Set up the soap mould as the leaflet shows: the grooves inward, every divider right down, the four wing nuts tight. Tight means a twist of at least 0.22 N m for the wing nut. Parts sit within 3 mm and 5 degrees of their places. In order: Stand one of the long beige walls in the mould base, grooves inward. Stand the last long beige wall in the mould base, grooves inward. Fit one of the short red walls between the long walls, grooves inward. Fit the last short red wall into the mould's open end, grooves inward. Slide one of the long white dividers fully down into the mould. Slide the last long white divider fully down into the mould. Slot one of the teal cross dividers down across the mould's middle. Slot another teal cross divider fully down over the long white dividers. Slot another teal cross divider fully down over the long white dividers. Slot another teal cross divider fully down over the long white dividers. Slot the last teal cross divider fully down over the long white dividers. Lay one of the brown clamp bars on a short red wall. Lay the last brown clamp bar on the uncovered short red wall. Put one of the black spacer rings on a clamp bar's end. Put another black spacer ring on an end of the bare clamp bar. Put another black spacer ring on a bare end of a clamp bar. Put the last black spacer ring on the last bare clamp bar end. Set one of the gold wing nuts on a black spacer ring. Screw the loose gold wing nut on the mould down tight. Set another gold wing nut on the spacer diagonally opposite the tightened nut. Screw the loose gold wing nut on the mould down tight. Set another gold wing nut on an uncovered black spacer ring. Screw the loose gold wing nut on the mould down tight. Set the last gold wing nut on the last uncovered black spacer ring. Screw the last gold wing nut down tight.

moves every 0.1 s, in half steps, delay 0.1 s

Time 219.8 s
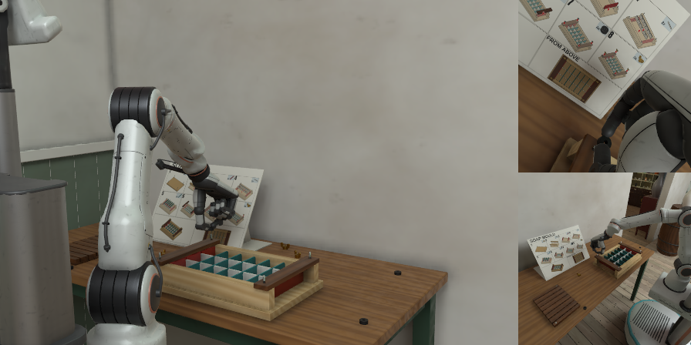C509 R462611662497600495558505581004t525548655i526582656m509564589r486561580l469559573e437515537

R501504498
R502508497
R502508497
R500508496
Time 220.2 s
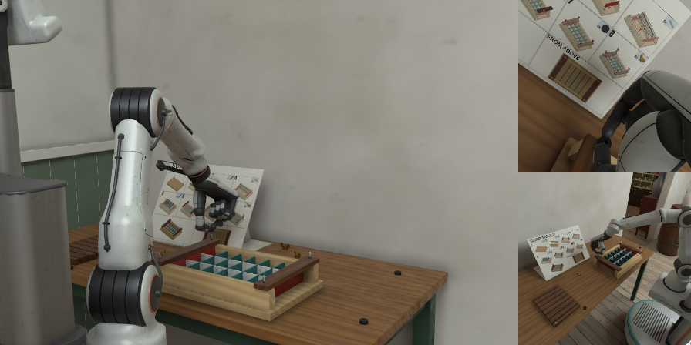C509 R462612662497600495558506581004t525548655i526582656m509564589r486561580l469559573e437515537

R500510496
R501510498
R501508498
R501508498
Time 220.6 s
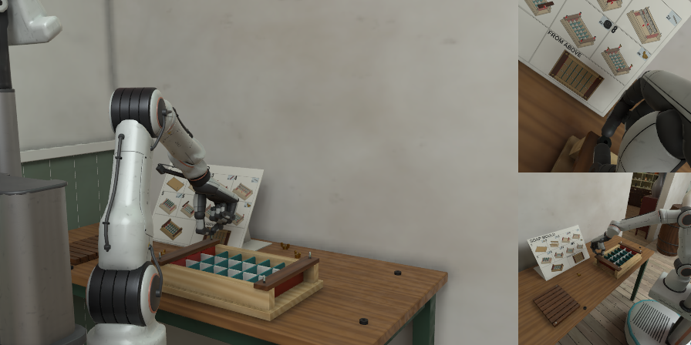C509 R462615662497600495558506581004t525548655i526582656m509564589r486561580l469559573e438515538

R499510497
R500510496
R500508496
R501508498
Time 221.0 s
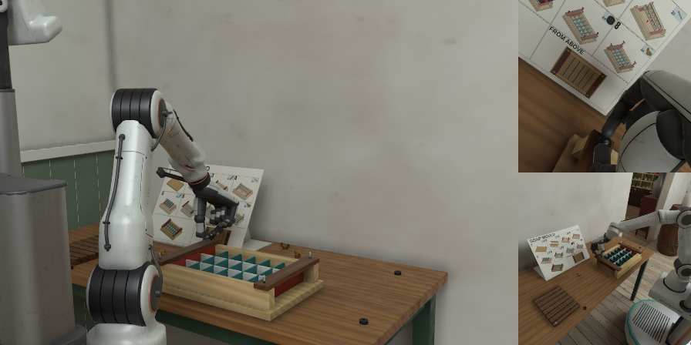C509 R462617662497600495558506581004t525548655i526582656m509564589r486561580l469559573e438516539

hold
hold
hold
Rt501508496i501494497
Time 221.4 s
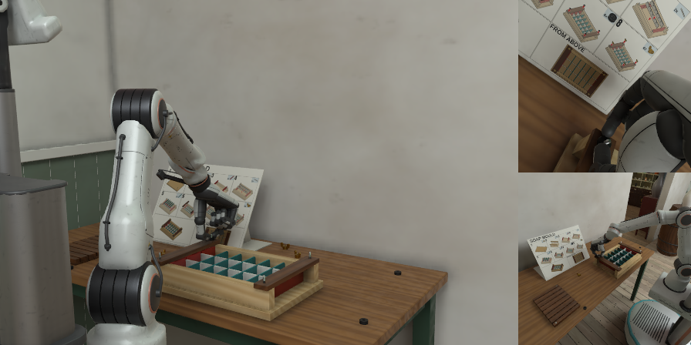C509 R462619662497600495558506581004t525548655i526582656m509564589r486561580l469559573e438516539

Rt500503499i500498499
Rt500499500i500501500
Rt500498500
Rt500498500i500502500
Rt500497500i499503500
Rt500495500i499507500m500499502r500499502l500499502
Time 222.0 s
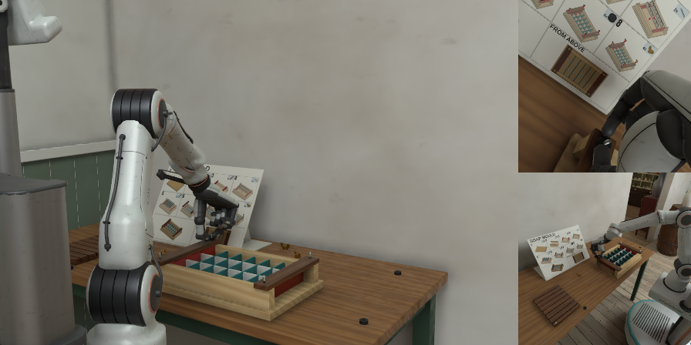C509 R462619662497600495558506581007t525546655i526584656m509564589r486561580l469559573e438516539

Rt500496500i499507500m500499508r500500505l500500504
Rt500498500i499507501m500497511r500498505l500499505
Ri500502501m500498510r500497509l501497508
R499494497t500499500i500501500m500500508
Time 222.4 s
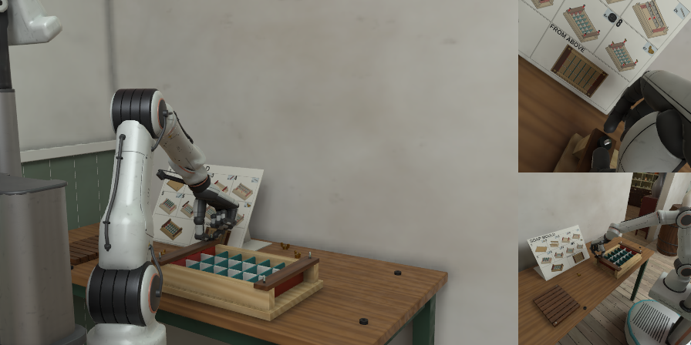C509 R462619662497600495558506581013t525542655i524591656m509562597r486560584l468559576e438516539

R502474497r500501505l501499503
R509454497m500501503r500500503l501500502
R537452491501504498500r500500503l501500502
R567466484501508498500r500499502
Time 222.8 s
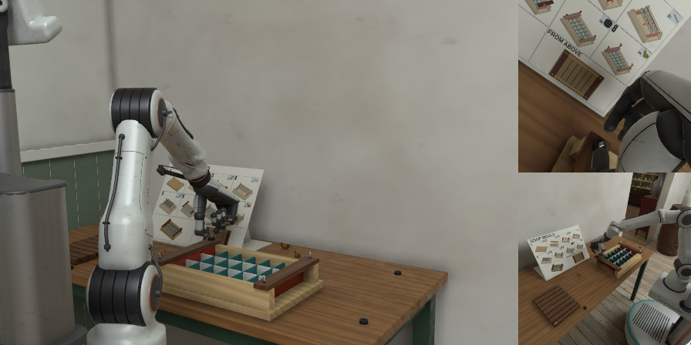C509 R463614662497600496558505581015t524541655i525593656m509562604r486559591l469556582e438515537

R591488480502510501500i500499500r500499501
R602508478502510501500
R606520476501512498500
R603520476502512497500
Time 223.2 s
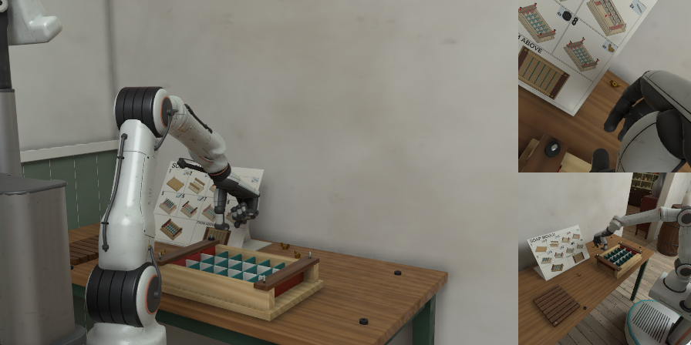C509 R481611659497600497563505577015t525541655i525592656m509562605r486557593l470556584e442515536

R603518476502512497500
R605518477501512498500
R604518479501512498500
R605518477500512496500
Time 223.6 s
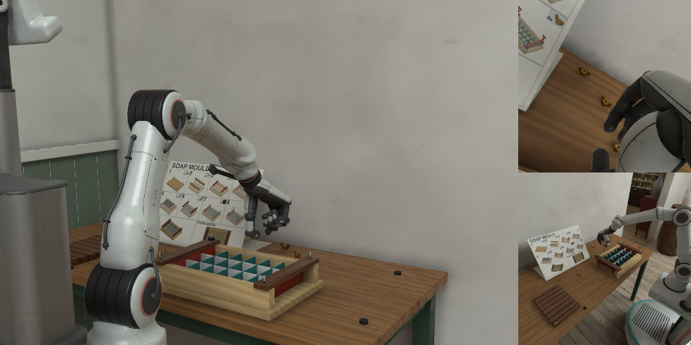C509 R504615655497600498570504572015t525541655i525592656m509562605r486557593l470556584e448517539

R603518476500512496500
R602518478502512497500
R604520479502512497500
R605518477502514497500
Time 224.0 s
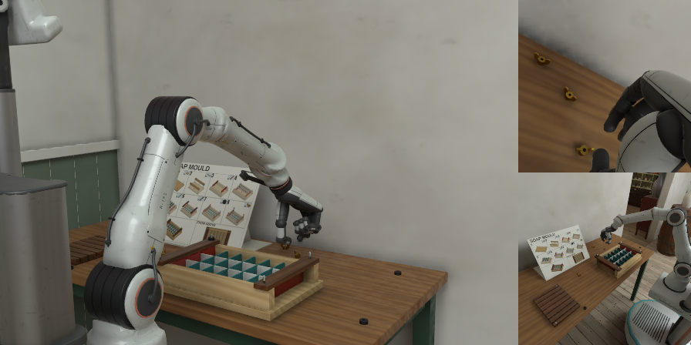C509 R527620651497600498576503565014t525541655i525592656m509562605r486557593l470556584e456521543

R603518476502514497500
R605518477502512494500
R604518479502512494500
R604518479502512497500
